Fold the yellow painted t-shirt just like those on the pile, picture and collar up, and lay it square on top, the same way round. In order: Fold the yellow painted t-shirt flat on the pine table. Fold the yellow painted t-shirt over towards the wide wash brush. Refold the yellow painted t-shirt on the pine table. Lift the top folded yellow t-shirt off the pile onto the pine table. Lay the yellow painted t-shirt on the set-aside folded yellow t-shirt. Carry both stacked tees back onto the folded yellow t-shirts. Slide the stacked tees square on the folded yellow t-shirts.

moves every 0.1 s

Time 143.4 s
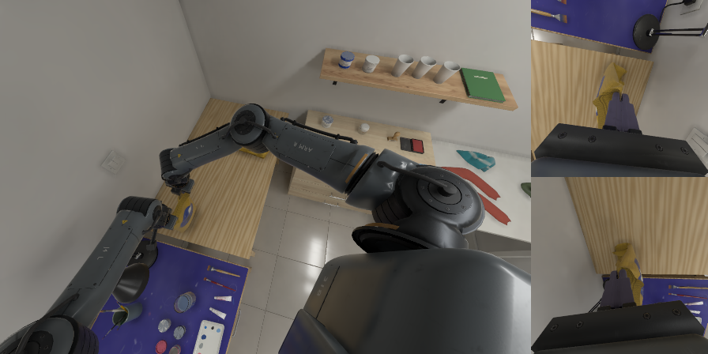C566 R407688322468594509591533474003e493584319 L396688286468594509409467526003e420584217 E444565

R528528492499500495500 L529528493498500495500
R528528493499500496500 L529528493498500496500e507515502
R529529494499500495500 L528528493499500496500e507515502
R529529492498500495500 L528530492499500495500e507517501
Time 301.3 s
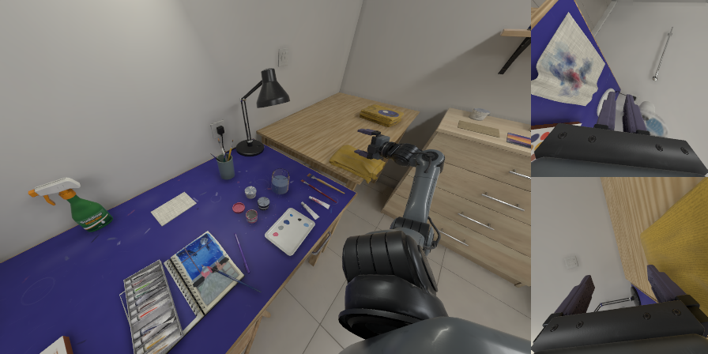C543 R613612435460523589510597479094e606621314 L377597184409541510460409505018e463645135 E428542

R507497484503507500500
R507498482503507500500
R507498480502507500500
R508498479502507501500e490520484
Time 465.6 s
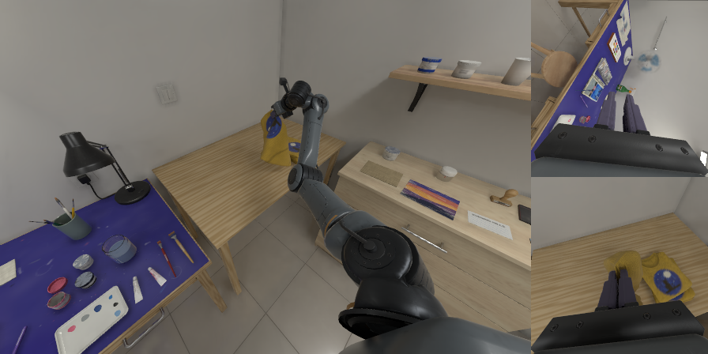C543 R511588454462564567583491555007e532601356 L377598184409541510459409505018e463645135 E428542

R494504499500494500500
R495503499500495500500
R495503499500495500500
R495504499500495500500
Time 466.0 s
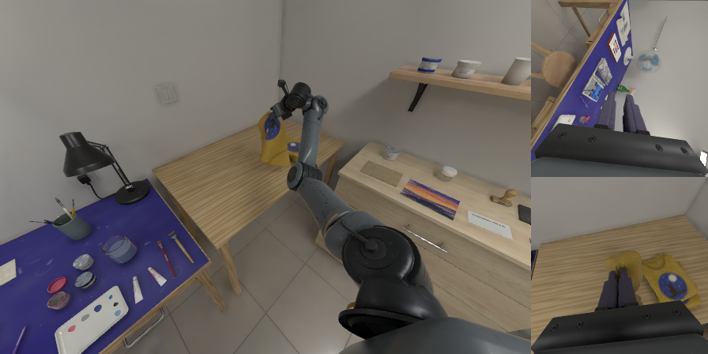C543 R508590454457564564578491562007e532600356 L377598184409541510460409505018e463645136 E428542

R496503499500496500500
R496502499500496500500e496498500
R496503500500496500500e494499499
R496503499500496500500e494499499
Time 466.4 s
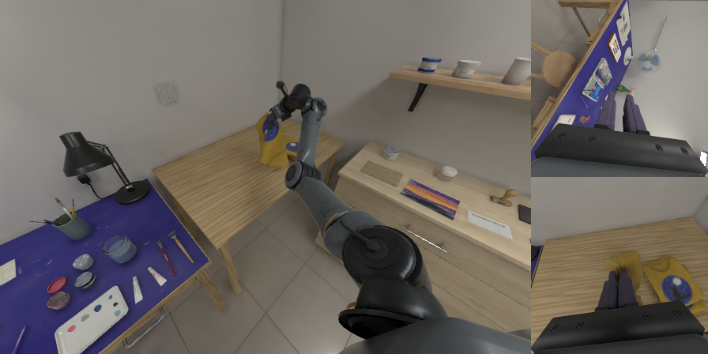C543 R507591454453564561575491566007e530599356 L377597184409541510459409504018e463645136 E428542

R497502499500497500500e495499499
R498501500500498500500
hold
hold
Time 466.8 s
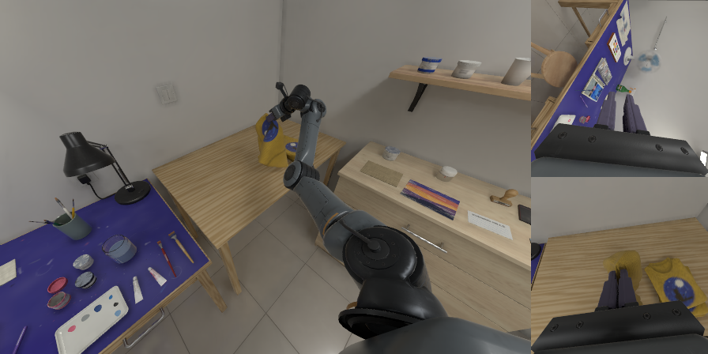C543 R506591454452564560573491568007e529599356 L377598184409541510460409505018e463645135 E428542

hold
hold
hold
hold
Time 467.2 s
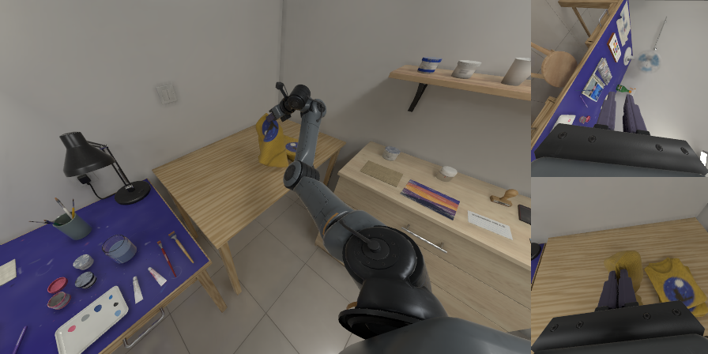C543 R506591454452564560573491568007e529599356 L377598184409541510460409505018e463645136 E428542

hold
hold
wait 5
R500502500
R500504500
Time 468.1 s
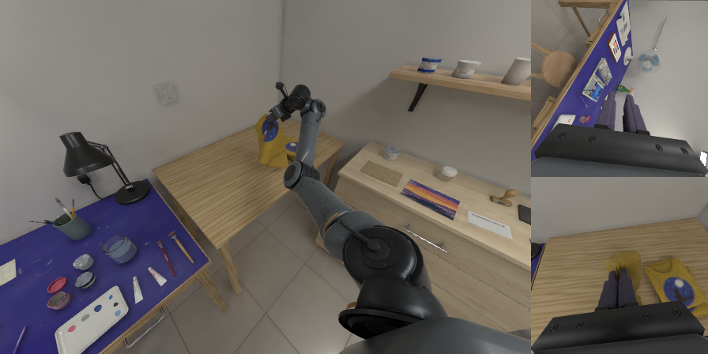C543 R506592454452564560573491568007e529599356 L377598184409541510460409504018e463645136 E428542

R500504500
R500504500
R500505500
R500505500
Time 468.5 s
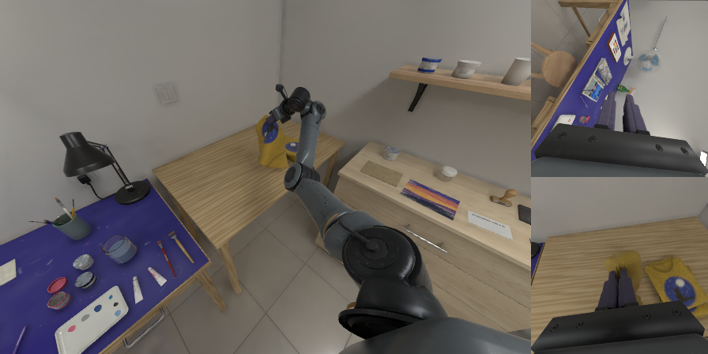C543 R506594454452564560573491568007e530601355 L377598184409541510460409505018e463645136 E428542

R500505499500499499500
R500505499
R499506500
R499506500501500500500
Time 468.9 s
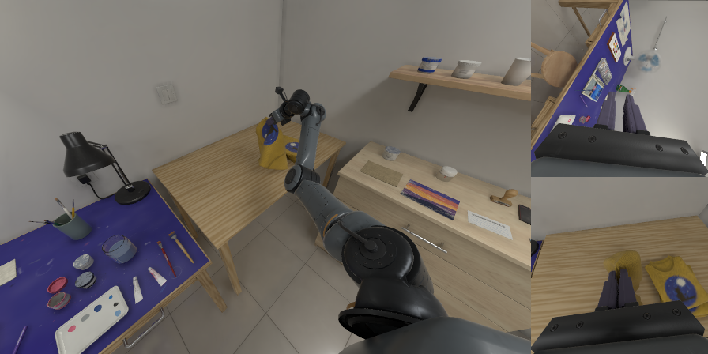C543 R506596453452564559572491569007e530602355 L377598184409541510460409504018e463645136 E428542

R500506500
R500506500500499500500
R500506500
R500506499
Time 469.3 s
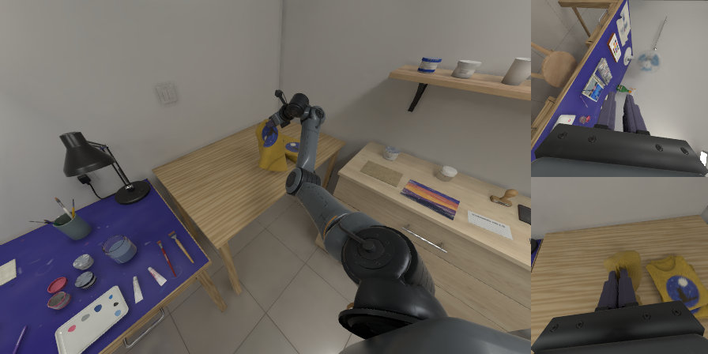C543 R506599453451564559572490569007e531605354 L377598184409541510459409505018e463645136 E428542

R499507499501500499500
R499508499
R499508499501499499500
R499508499501499499500
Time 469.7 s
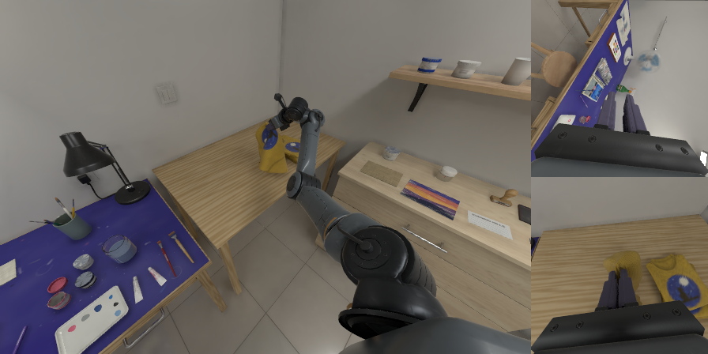C543 R505603453452564560571488569007e532608353 L377598184409541510459409505018e463645136 E428542

R499508499502500499500
R499508499502500499500
R499509498501500498500
R498509498501500498500e498510495
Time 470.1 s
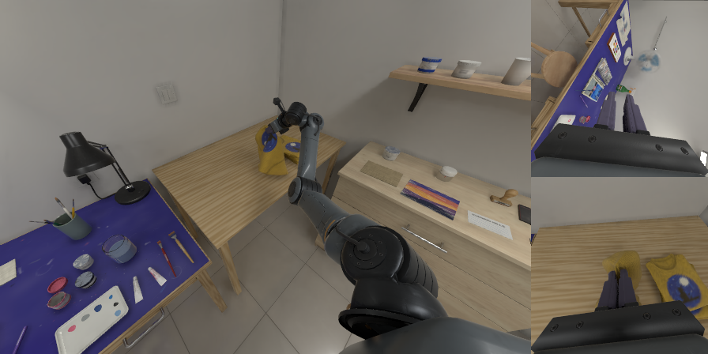C543 R505606452453564561571485569007e533612351 L377598184409541510459409505018e463645136 E428542

R497509497502500499500
R496509496502500499500
R496510496501500498500
R495510495501500498500
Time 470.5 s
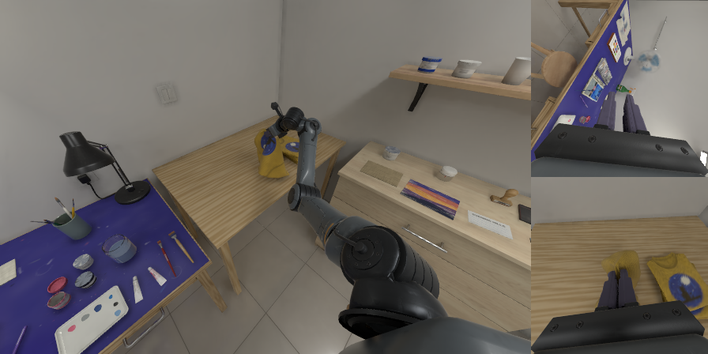C543 R503611451455563563571482568007e533617348 L377597184409541510459409505018e463645136 E428542

R494509494502500498500e506513493
R493509493503500498500e513513494
R492510492504499497500e517514493
R492510492504499496500e518514493
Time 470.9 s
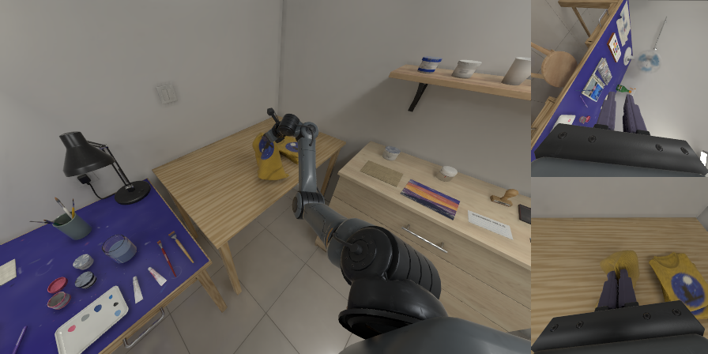C543 R500615448457562566570477568007e537623345 L377597184409541510459409505018e463645136 E428542

R490510491504500496500e518513493
R489510490504500496500e520512493
R489511489504499496500e521510493
R490511489504499496500e521508493
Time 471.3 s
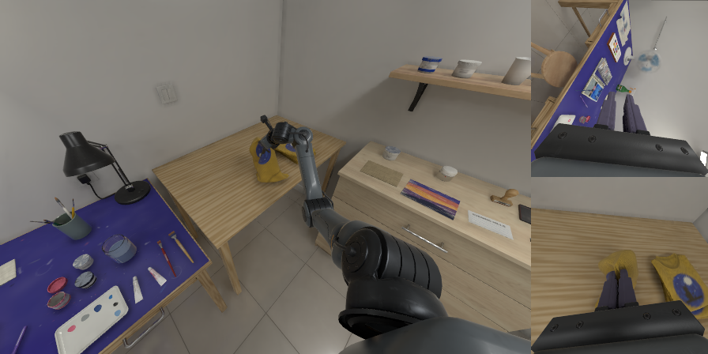C543 R495619443461561569568468566007e546628342 L377597184409541510459409505018e463645136 E428542

R489511488504500497500e517509492
R488512488504500497500
R488513488504500496500e517506494
R489512488504500496500e522500497
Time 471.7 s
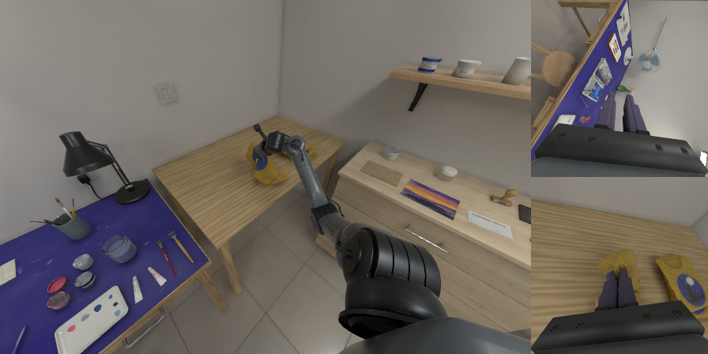C543 R490625438465559573566461564007e554632339 L377597184409541510460409505018e463645136 E428542

R489512489504500496500
R489512489504500496500
R489513489504499496500
R489513489505499496500
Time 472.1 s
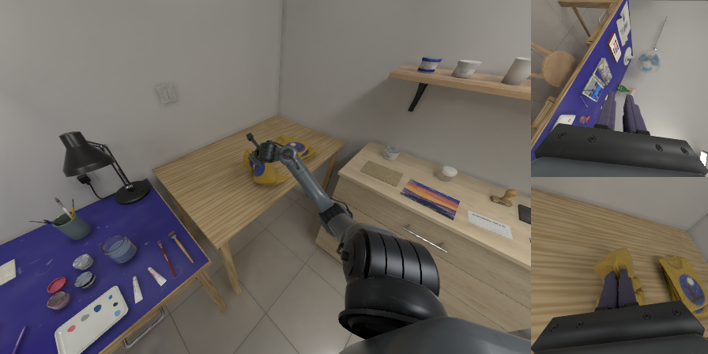C543 R486630434468557576564454562007e561632337 L377597184409541510459409504018e463645136 E428542

R489513489505500496500e519491503
R490514490504500496500e519485507
R491513491504500496500e515485508
R491513490504500496500
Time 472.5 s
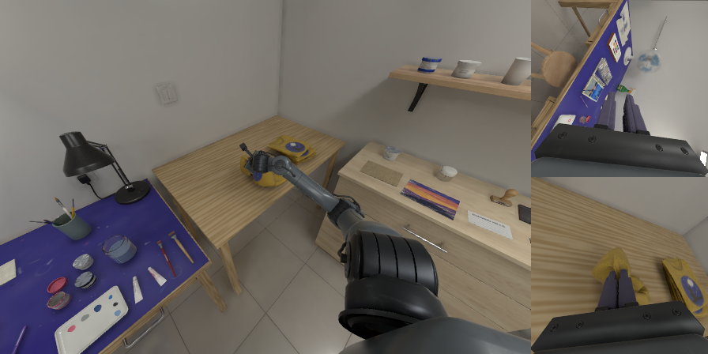C543 R480636429472554580560445558007e569627339 L377597184409541510459409504018e463645136 E428542

R491514490504500496500
R491513491504500497500
R492513492503500497500
R492512493503500497500
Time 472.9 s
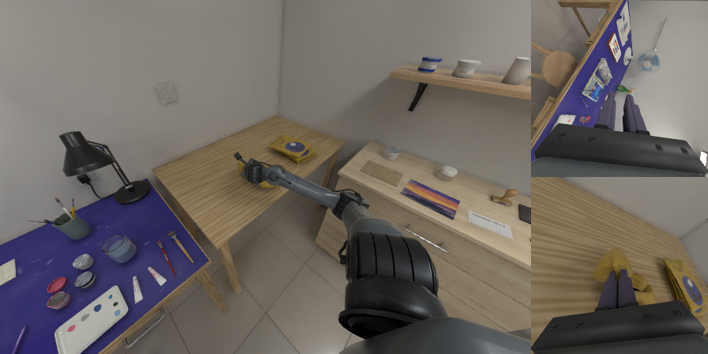C543 R477642425475551582557439555007e572621342 L377597184409541510459409505018e462645136 E428542

R493512493503500497500
R494512493503499497500
R494511494503499497500
R494510495503500497500
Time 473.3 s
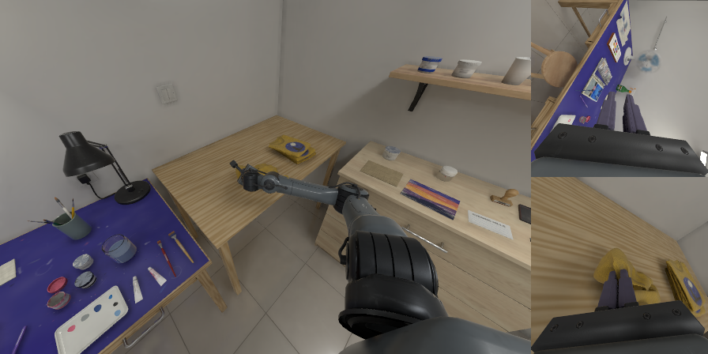C543 R474647422476548584554434553007e572616346 L377597184409541510460409505018e462645136 E428542

R494510495503500498500
R495510494502500498500
R495510494502500497500
R495509495502500497500
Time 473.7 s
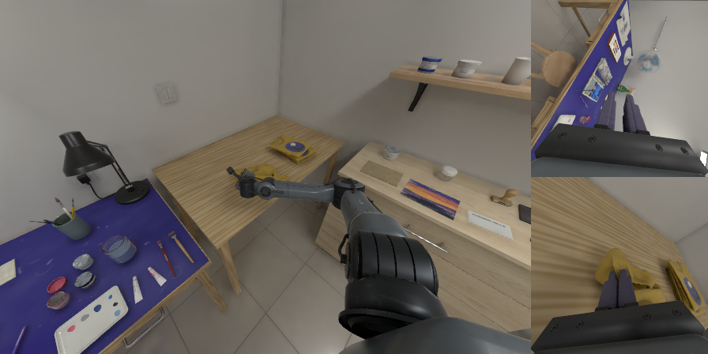C543 R471652419479546586551430550007e569612349 L377597184409541510459409505018e462645136 E428542

R496508496502500498500
R496509497502500498500
R496509497502500498500
R496508496502500498500
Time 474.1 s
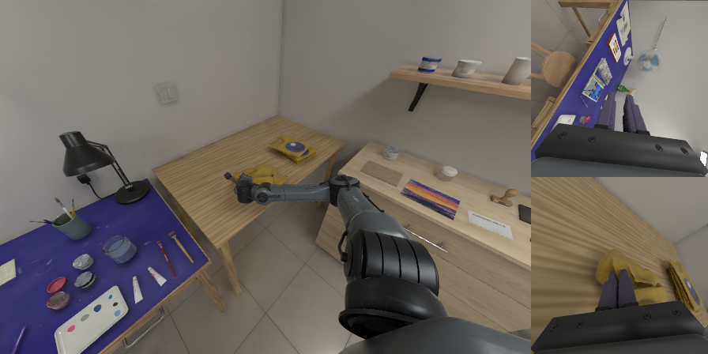C543 R469656418480544587549427548007e566610351 L377597184409541510459409505018e462645136 E428542

R497507496502500498500
R497506497502500498500
R499504498
hold
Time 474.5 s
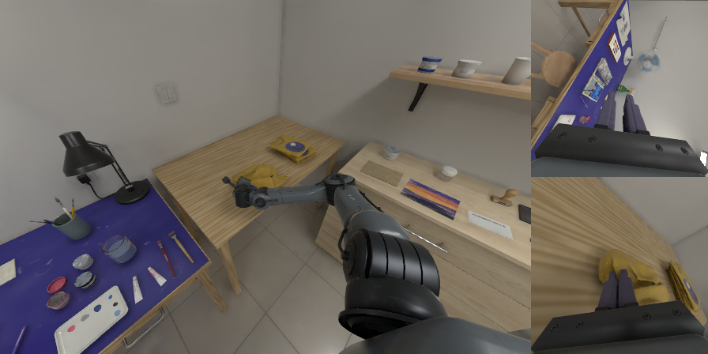C543 R468659417482542589547425546007e563610351 L377597184409541510460409505018e462645136 E428542

R500500500
hold
hold
hold
R497501497
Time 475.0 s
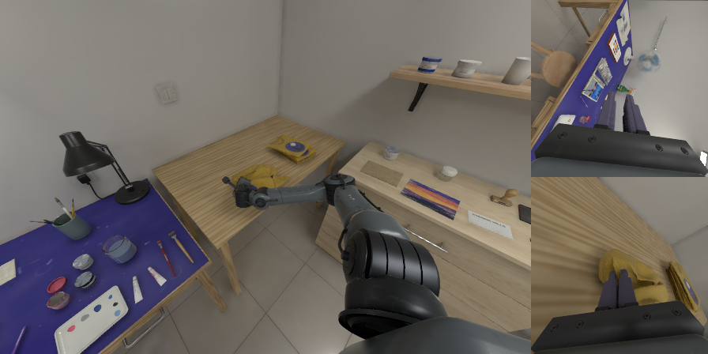C543 R468659416482542589547425546007e563610351 L377597184409541510459409504018e462645136 E428542

R494501493
R491501491
R490501490
R490502490
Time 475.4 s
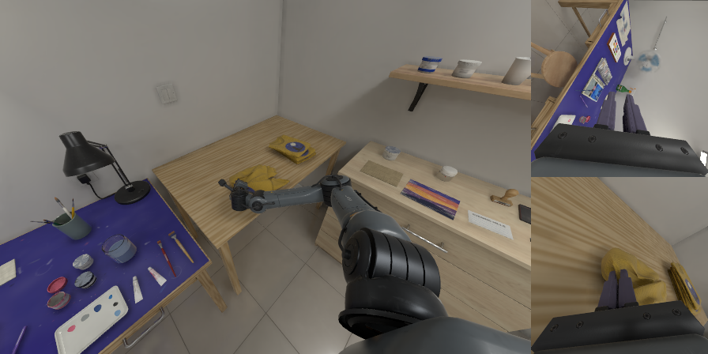C543 R464659412482542589547425546007e560611352 L377597184409541510459409505018e462645136 E428542

R489502490
R489502489e489498502
R489502489e489496503
R490501490e489496503
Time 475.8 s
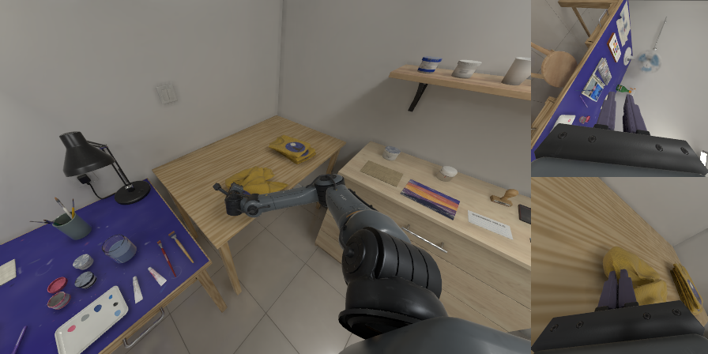C543 R459660408482542589547425546007e555611352 L377597184409541510460409504018e463645135 E428542

R490502490e490499501
R491502491e491501500
R493502493500500500509e493502500
R497500496e496501500
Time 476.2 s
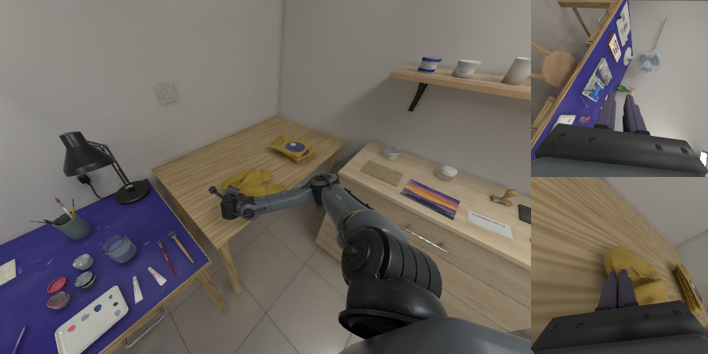C543 R456661405482542589547425546007e552611353 L377597184409541510460409505018e463645136 E428542

R499500499
hold
hold
hold
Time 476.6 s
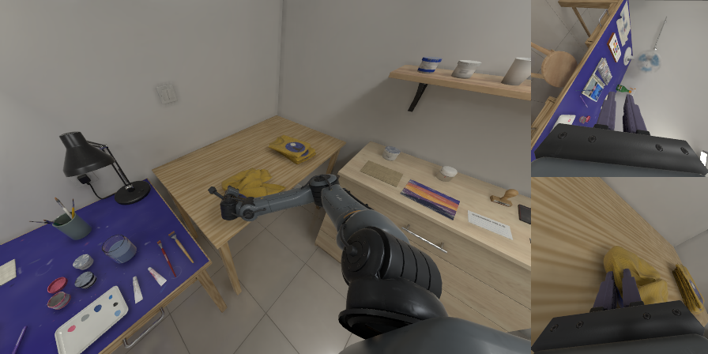C543 R455661404482542589547425546016e551611353 L377597184409541510460409505018e463645136 E428542

R500500500500500500514
hold
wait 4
R500499499
R501497496
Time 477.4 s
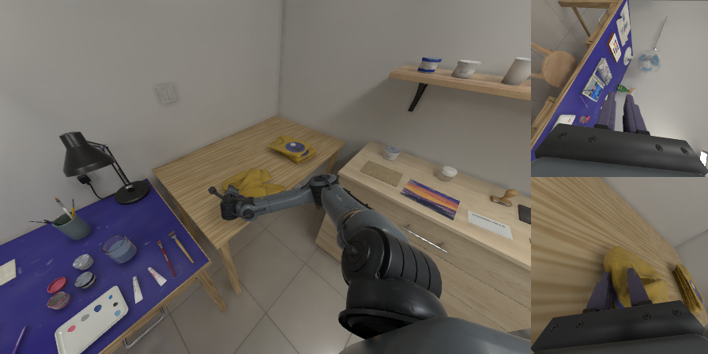C543 R455661404482542589547425546030e551611353 L377597184409541510459409504018e463645136 E428542

R502495493
R502494490
R503493489
R503493488
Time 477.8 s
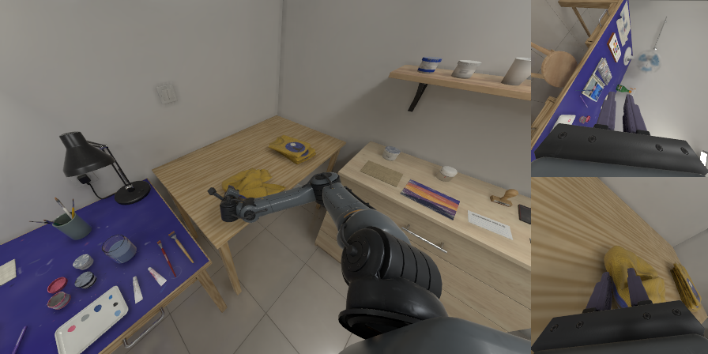C543 R456658400481542589547425546030e552609353 L377597184409541510460409505018e463645136 E428542

R503493489
R502493490
R502494491
R501497495
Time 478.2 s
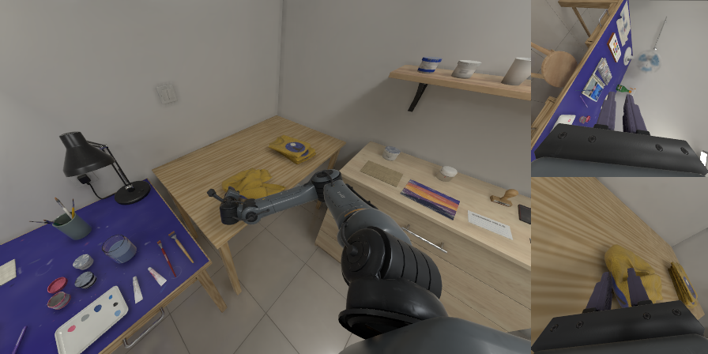C543 R457656396482542589547425546030e553607354 L377597184409541510460409504018e463645136 E428542

R500499499e500494503
Re499491504
hold
hold
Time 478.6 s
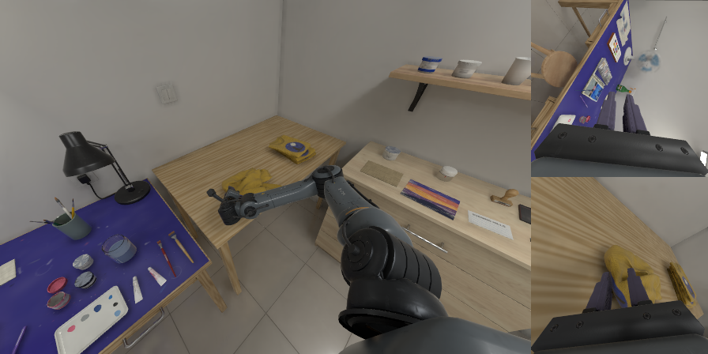C543 R457655395482542589547424545030e553604355 L377597184409541510459409504018e463645136 E428542

Re497495502
hold
Re494495502
hold
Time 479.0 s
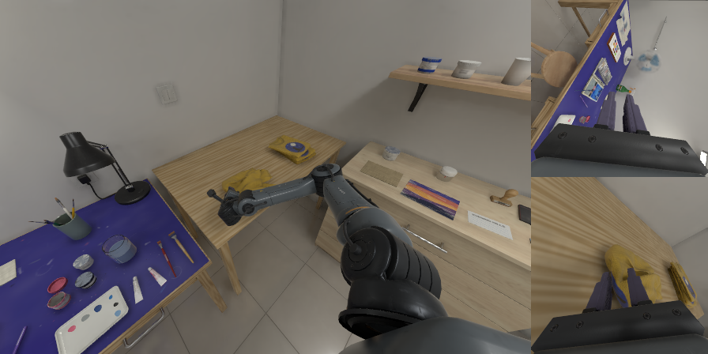C543 R457655395481542589547425546030e551602356 L377598184409541510460409504018e463645135 E428542

R500499500500500500506e492495502
R503499500499500501500e496495502
R505494502498501503500e506498500
R509493502496501503500e511502499
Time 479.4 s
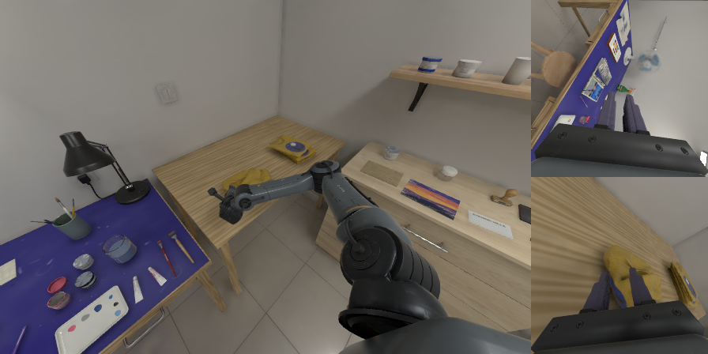C543 R458654395481543588549426546036e551600357 L377597184409541510460409505018e463645136 E428542

R511492502495500504500e514500499
R511490502495500505500e516498499
R511489502495501505500
R512489502495501505500
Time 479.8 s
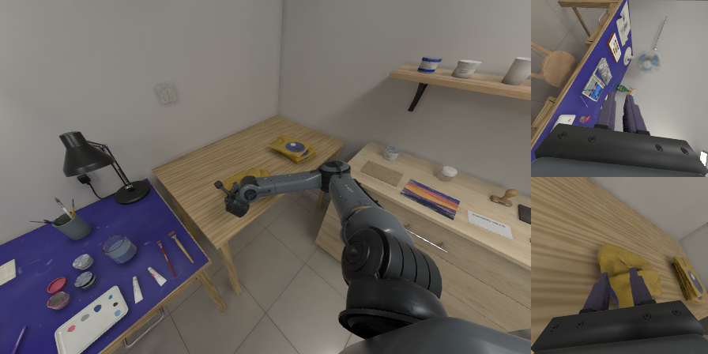C543 R463649396478548585554434551036e557599357 L377597184409541510460409505018e463645136 E428542

R512489502495501505500
R513488503495501506500
R513487503494501507500
R514487503494501506500
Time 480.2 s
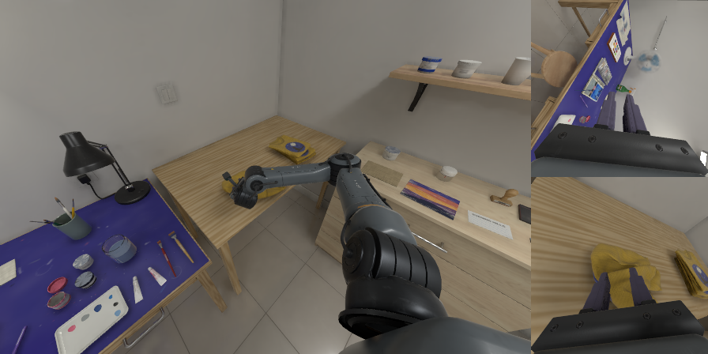C543 R469644397474552581561444556036e563591358 L377597184409541510460409505018e463645136 E428542

R515487503494501506500
R515486503493501506500
R514486503493501506500
R514486502494501507500
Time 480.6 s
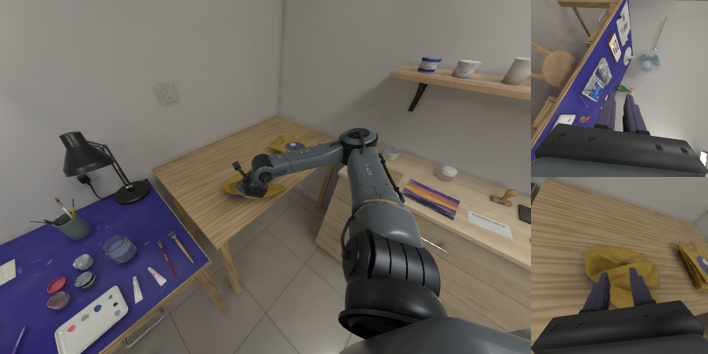C543 R475639398470556577566454559036e567568358 L377597184409541510460409504018e463645136 E428542

R514486502494500507500
R514486502493500506500
R514486502493501506500
R514487502494501506500
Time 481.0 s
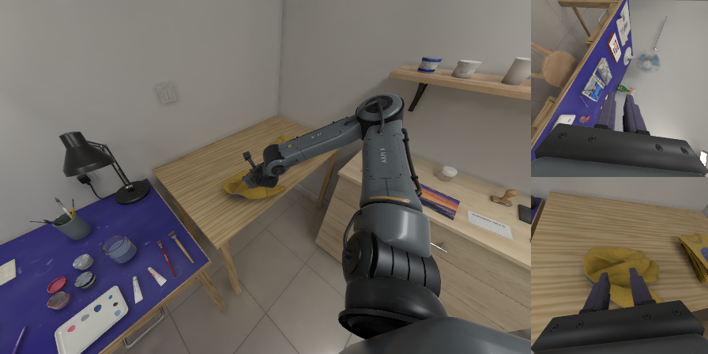C543 R482632398465561571572468562036e571546352 L377597184409541510460409505018e463645136 E428542

R514487502494500506500
R513488502495500506500
R512488502495501505500
R511489502495501505500
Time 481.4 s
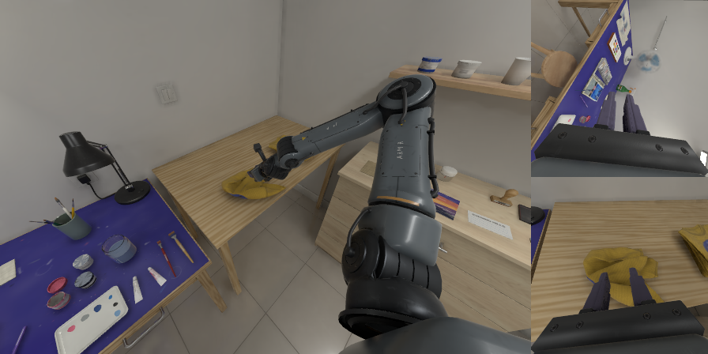C543 R488626399460563567574480564036e576536345 L377597184409541510459409505018e463645136 E428542

R510490502495500505500
R510491501496500504500
R509491501496500504500
R506494501497500503500
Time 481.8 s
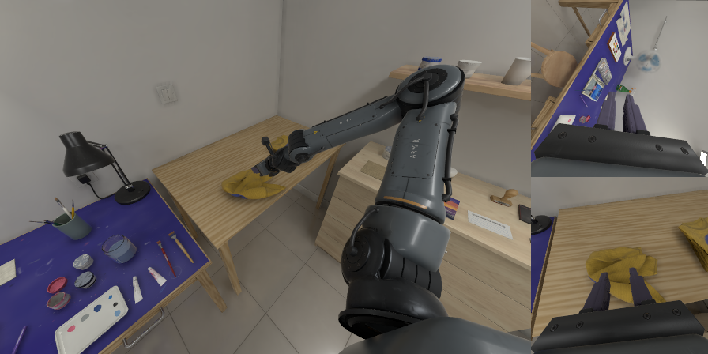C543 R492622400455564563576490564036e582531339 L377597184409541510459409504018e463645136 E428542

hold
R500499500
hold
hold
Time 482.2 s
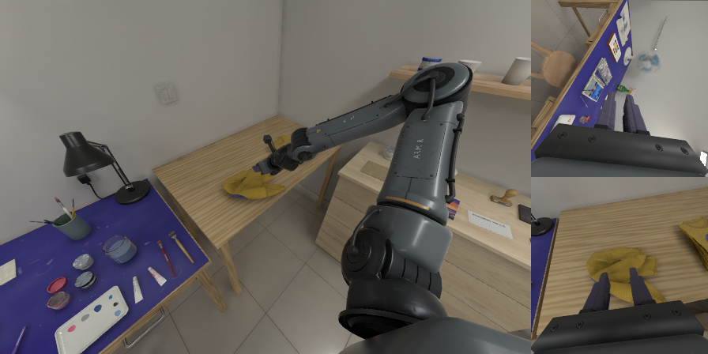C543 R493621400455564562576491564036e582530338 L377597184409541510460409505018e463645136 E428542

R498501500 B500500499
R495501499 B501500497
R492500497500499500500 B502500493
R488499496500498500500 B502500490
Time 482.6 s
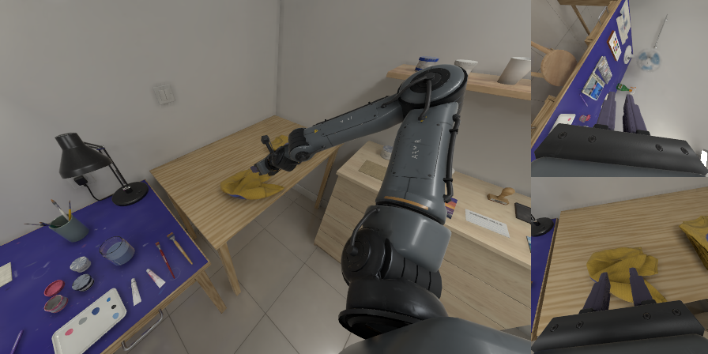C543 R490621399454564562575491565036e581531339 L377597184409541510460409505018e463645135 E428542

R486500495500497500500 B502500487
R483500494500497500500 B503500485
R481500492500496500500 B504500482
R479500491500496500500 B504500480
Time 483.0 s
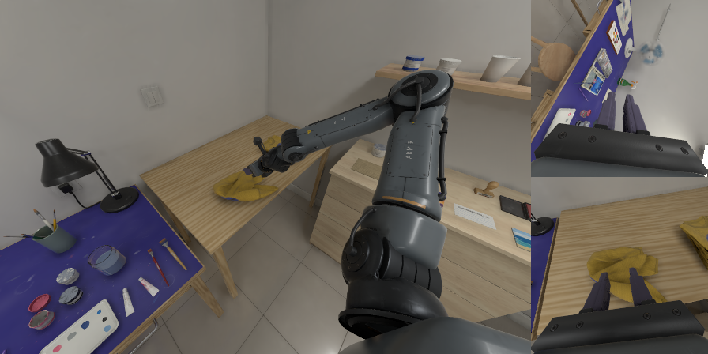C543 R482621396451564559572491569036e578534343 L377597184409541510460409505018e463645135 E428542

R478500491500496500500 B504500479
R478500490500496500500 B504500479
R477499489500496500500 B504500479
R477500489500496500500 B504500479
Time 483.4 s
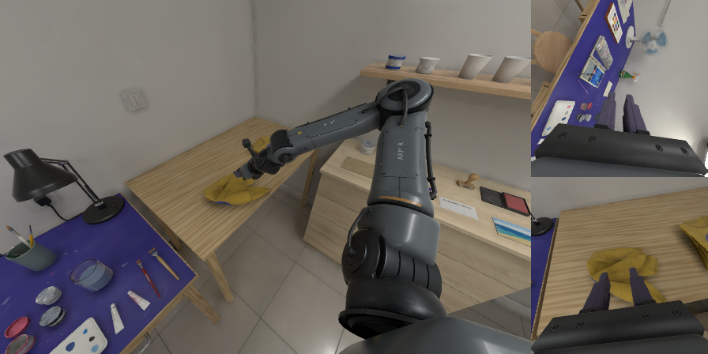C543 R472621392447564556567491574036e575538347 L377597184409541510459409505018e463645135 E428542

R479500489500496500500 B504500479
R481500490500496500500 B504500481
R483500491500496500500 B504500483
R485501491500497500500 B503500485
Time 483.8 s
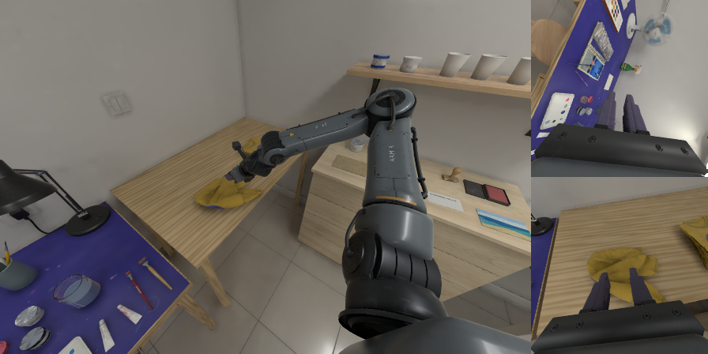C543 R464621388444564553563491577036e572544351 L377597184409541510459409505018e463645135 E428542

R488500493500498500500 B502500488
R491500495500498500500 B502500491
R494500496 B501500493
hold
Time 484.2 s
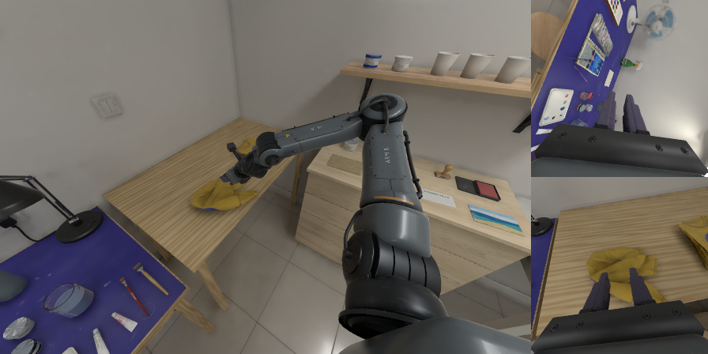C543 R460621385443564551561491579036e570548353 L377597184409541510460409504018e463645135 E428542

hold
hold
hold
hold
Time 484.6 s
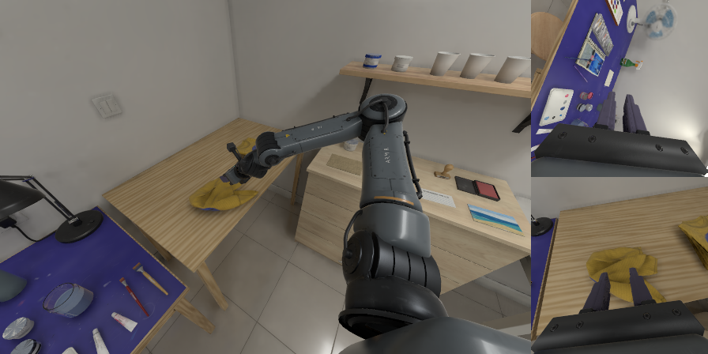C543 R460621385443564551561491579036e570548353 L377597184409541510460409504018e463645136 E428542

hold
R499500499 B500500499
R497500498 B500500498
R496500498500499500500 B501500496
R496501497 B501500495
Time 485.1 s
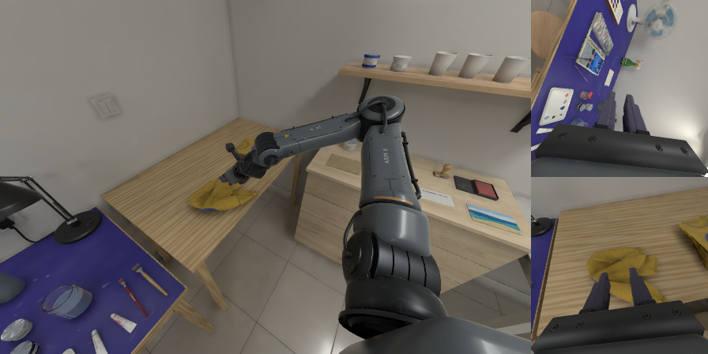C543 R459621385443564551560491579036e569549353 L377597184409541510459409505018e463645136 E428542

R494500496500499500500 B501500494
R493500495500498500500 B502500493
R491500495500498500500 B502500491
R490500494500498500500 B502500490
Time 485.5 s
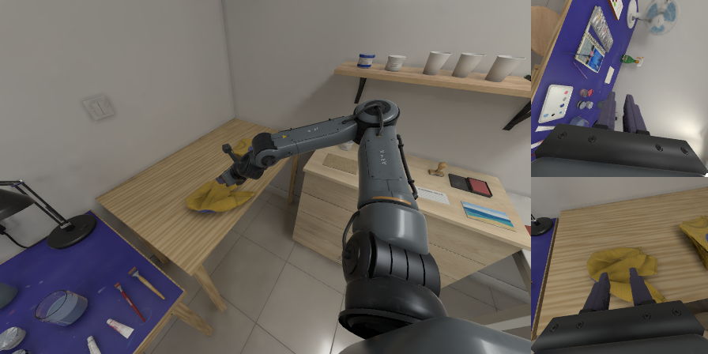C543 R456621383441564550558491581036e568552355 L377597184409541510459409505018e463645136 E428542

R489500493500498500500 B502500489
R488500492500497500500 B502501487
R487500492500497500500 B503501486
R487500491500497500500 B503500485
